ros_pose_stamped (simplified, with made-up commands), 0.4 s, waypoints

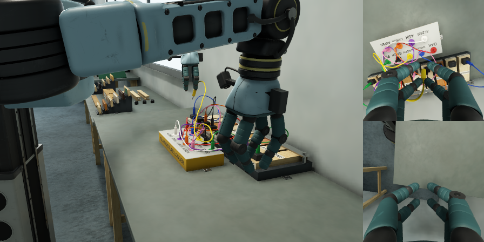R 437 -365 228, -4 8 -100, 91 42 0, 14, tips 19 -15 131, 19 15 131, -19 15 131, -19 -15 131. L 428 331 234, 2 -1 -100, 2 100 -1, 14, tips 19 15 131, 19 -15 131, -19 -9 130, -19 9 130. Base. Camera 289 -811 419, 9 96 -27, 100 -9 -2
right_pose: {position: {x: 0.4371, y: -0.3649, z: 0.2276}, orientation: {x: -0.537, y: -0.843, z: -0.025, w: 0.037}}
right_gripper: {position: 0.0140}
right_thumb: {thumb_x: 0.0186, thumb_y: -0.0155, thumb_z: 0.1310}
right_index: {index_x: 0.0186, index_y: 0.0148, index_z: 0.1312}
right_middle: {middle_x: -0.0186, middle_y: 0.0152, middle_z: 0.1314}
right_ring: {ring_x: -0.0186, ring_y: -0.0152, ring_z: 0.1310}
left_pose: {position: {x: 0.4282, y: 0.3315, z: 0.2336}, orientation: {x: 0.008, y: 1.000, z: -0.007, w: 0.010}}
left_gripper: {position: 0.0137}
left_thumb: {thumb_x: 0.0186, thumb_y: 0.0149, thumb_z: 0.1315}
left_index: {index_x: 0.0186, index_y: -0.0150, index_z: 0.1311}
left_middle: {middle_x: -0.0186, middle_y: -0.0089, middle_z: 0.1304}
left_ring: {ring_x: -0.0186, ring_y: 0.0090, ring_z: 0.1305}
base: {forward: 0.0000, left: 0.0000, turn_left: 0.000}

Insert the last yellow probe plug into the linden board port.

right_pose: {position: {x: 0.4374, y: -0.3657, z: 0.2272}, orientation: {x: -0.537, y: -0.843, z: -0.024, w: 0.037}}
right_gripper: {position: 0.0134}
right_thumb: {thumb_x: 0.0186, thumb_y: -0.0149, thumb_z: 0.1316}
right_index: {index_x: 0.0186, index_y: 0.0150, index_z: 0.1313}
right_middle: {middle_x: -0.0186, middle_y: 0.0151, middle_z: 0.1314}
right_ring: {ring_x: -0.0186, ring_y: -0.0151, ring_z: 0.1310}
left_pose: {position: {x: 0.4604, y: 0.4590, z: 0.1936}, orientation: {x: 0.114, y: 0.985, z: -0.015, w: 0.129}}
left_gripper: {position: 0.0135}
left_thumb: {thumb_x: 0.0186, thumb_y: 0.0150, thumb_z: 0.1315}
left_index: {index_x: 0.0186, index_y: -0.0154, index_z: 0.1313}
left_middle: {middle_x: -0.0206, middle_y: 0.0003, middle_z: 0.1264}
left_ring: {ring_x: -0.0206, ring_y: -0.0010, ring_z: 0.1264}
base: {forward: -0.0001, left: 0.0000, turn_left: 0.001}
